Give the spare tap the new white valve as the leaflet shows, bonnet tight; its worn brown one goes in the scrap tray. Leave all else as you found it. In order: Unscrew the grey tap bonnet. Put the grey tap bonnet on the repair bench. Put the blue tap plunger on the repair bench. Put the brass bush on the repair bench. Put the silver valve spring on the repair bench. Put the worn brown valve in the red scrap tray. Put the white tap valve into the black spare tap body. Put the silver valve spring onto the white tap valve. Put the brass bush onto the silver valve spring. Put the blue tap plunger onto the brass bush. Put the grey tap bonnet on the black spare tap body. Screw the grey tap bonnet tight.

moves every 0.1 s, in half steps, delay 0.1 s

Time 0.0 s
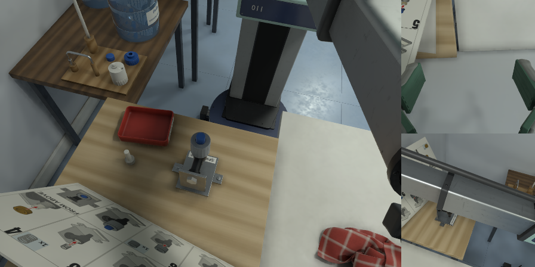C557 R534587240500600500596500472096e538535264

hold
R497500514
R494500532
R486498565
R482498596
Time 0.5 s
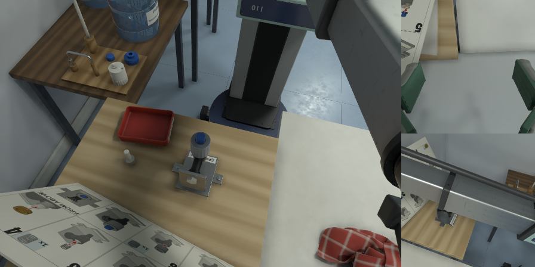C557 R534587242500600500596500472096e537535266

R476498618502500499500
R474500629
R473500632
R473500632
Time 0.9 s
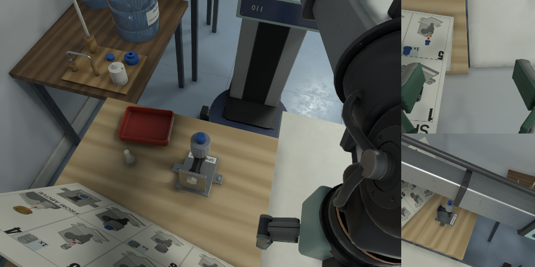C557 R529587263500600500596500472096e534536284

R474498633
R474498633503500501500
R473500632
R473500632
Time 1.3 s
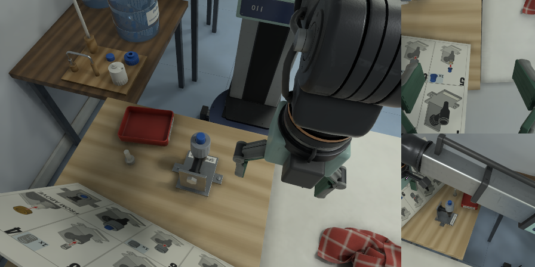C557 R525587287500600501596500472096e531536307

R473498632
R474498633
R473500632
R473500632502500499500
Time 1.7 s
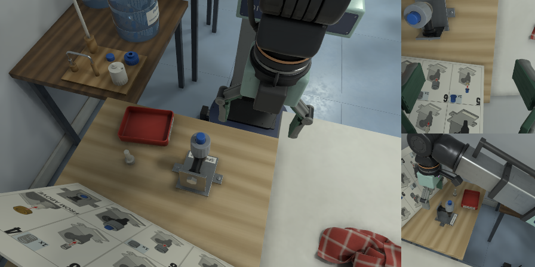C557 R520586310500600501596500472096e527537329

R473498632
R474498633503500501500
R475500631
R474500629503500501500
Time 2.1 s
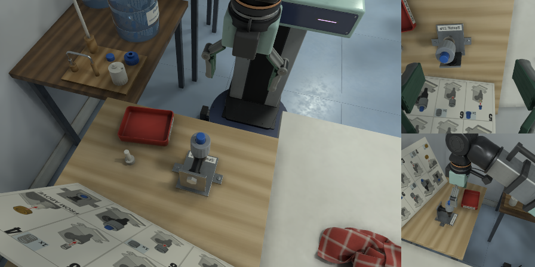C557 R515586333501600501596500472096e524537352

R476500613
R481500591
R489500558
hold
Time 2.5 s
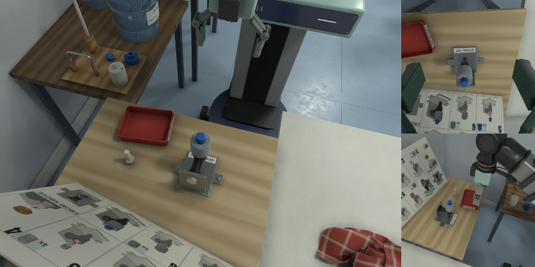C557 R512586351501600502596500472096e522538370

hold
hold
R499500498502508499495
R496502490500542500500
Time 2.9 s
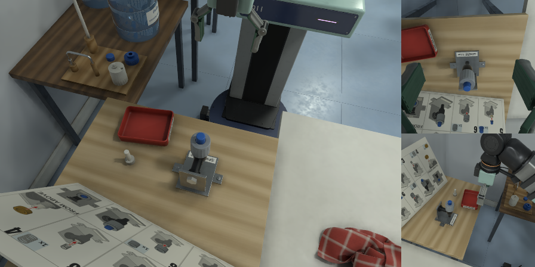C557 R511586354501600502596500472096e522539373

R491506477500582500489
R485514457498612501500
R479520440500624500494
R473526425498626501500
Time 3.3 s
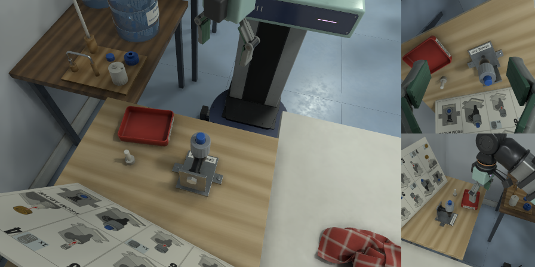C557 R510588350502600502572500430082e520539370

R470530417499626503495
R469536416499626503500
R470540417499626503495
R472546421498626501500
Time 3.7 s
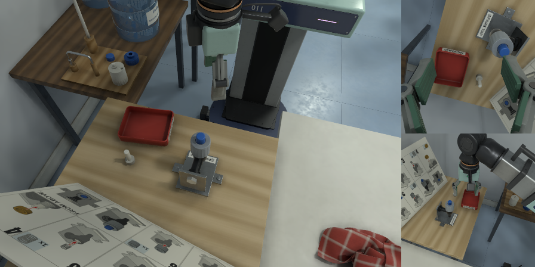C557 R504593336501600501503501400071e515543358

R474552427498626501494
R478560438498626501500
R482562452501626502495
R489556471501626502500
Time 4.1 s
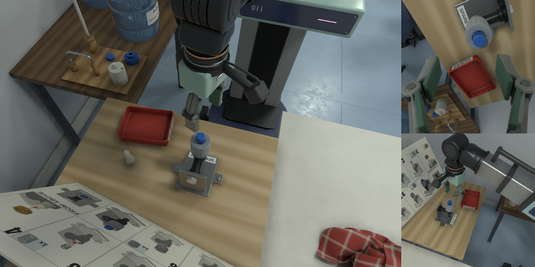C557 R500603323501600500434500425060e511550346

R495542484501620502500
R499526494500584500500
R499512498498544501500
hold
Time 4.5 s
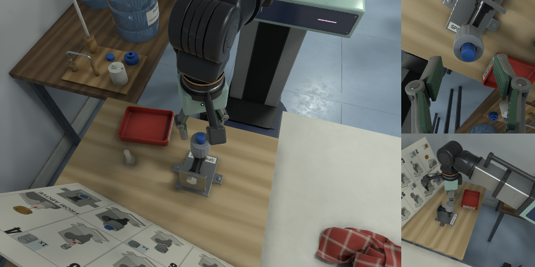C557 R499610320500600500402500479058e510556342

hold
hold
R500506500
R502516499
R502532499
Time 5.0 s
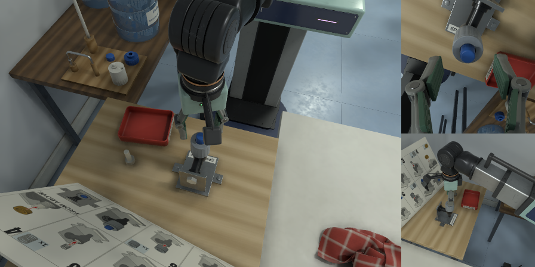C557 R499610320500600500402500482058e510557343

R502542499
R500552500
R500554500
R500548500
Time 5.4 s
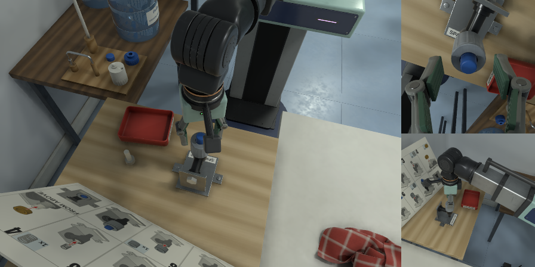C557 R499617320500600500402500482058e510563343

R500540500
R500524500
hold
hold
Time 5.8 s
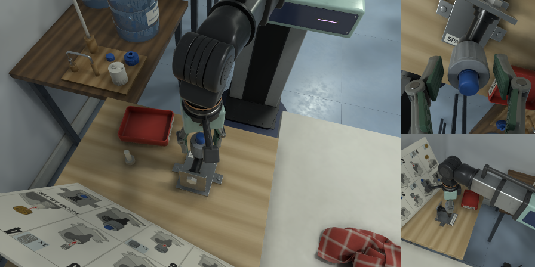C557 R499624320500600500402500482058e510569343

R500500500500500500460
R500500500500500500460
R500500500500500500460
hold
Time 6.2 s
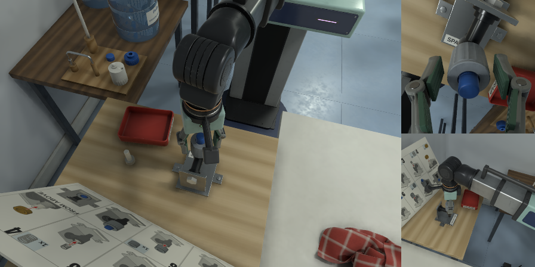C557 R499625320500600500402500482053e510569343

R500500500500500500460
R501500502502500499490
R501500502502500499490
R501500502500500500490
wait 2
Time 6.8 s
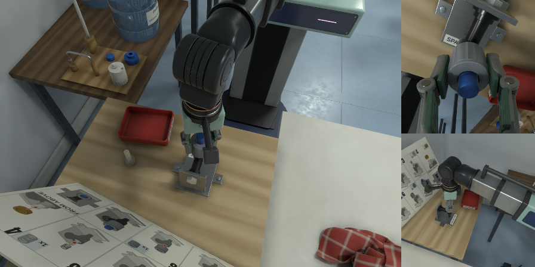C557 R499625320499600500402499482041e510569343

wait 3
R501500502502454499500
R501500502502408499500
R501500502500372500500
R501500502502362499500
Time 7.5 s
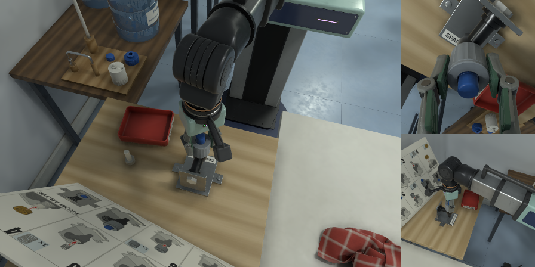C557 R499625320500600500412499452041e510569343

R501500502502360499500
R501500502502362499500
R501500502502362499500
R501500502502362499500
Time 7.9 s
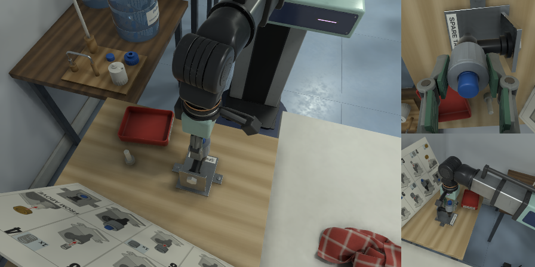C557 R499624320500600500477500403041e510569343

R501500502500362500500
R501500502500362500500
R501500502501362502500
R501500502501362502500
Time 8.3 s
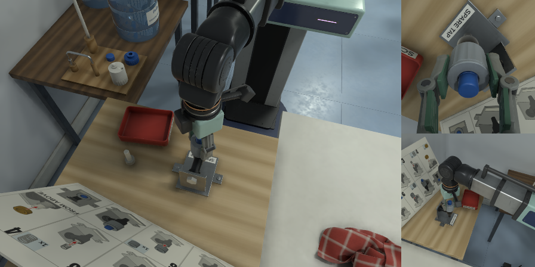C557 R499624320500600499547499412041e510569343

R501500502501362502500
R501500502501362502500
R501498502501362502500
R501498502501362502500
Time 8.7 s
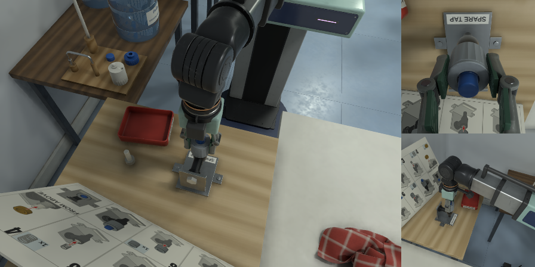C557 R499624320500600500599500486041e510569343

R501498502501362502500
R501498502501362502500
R501498502501362502500
R501498502500362500500
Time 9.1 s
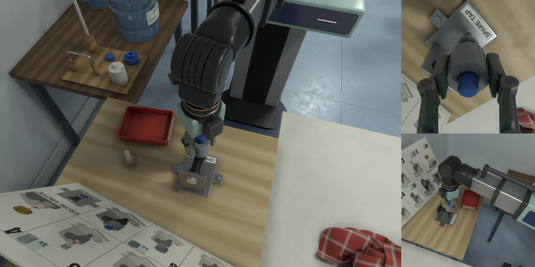C557 R499624320500600500577500564041e510569343

R501498502500362500500
R501498502500362500500
R501498502500362500500
R501498502500370500500
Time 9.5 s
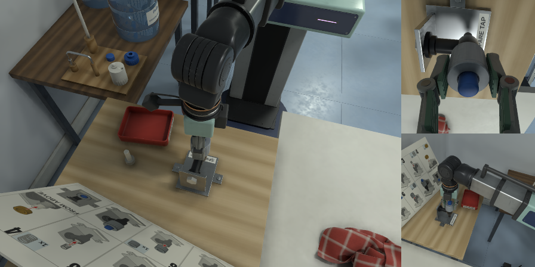C557 R499624320500600500505500600041e510569342

R501498502500408500500
R501500502500452500500
hold
hold
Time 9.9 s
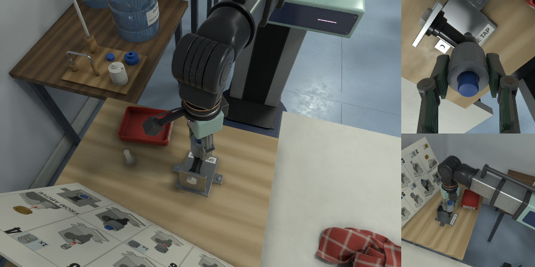C557 R499624320500600500456500590041e510569342

hold
R501500502500500500512
hold
hold
hold
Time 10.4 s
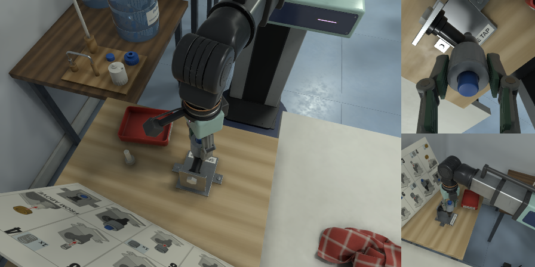C557 R499624320500600501455499589049e510569342

R499500498500510500500
R499500498500548500500
R500500500500590500500
R500500500498622501500
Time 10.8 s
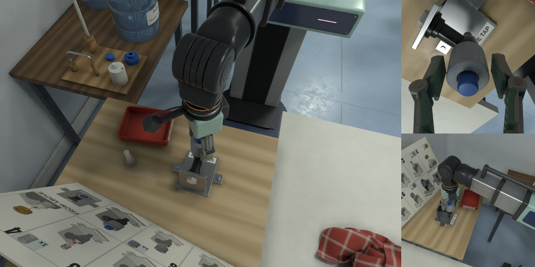C557 R499624320500600501463500593053e510569342

R500500500498634501500
R500500500500638500500
R500500500500638500500
R500500500500638500500
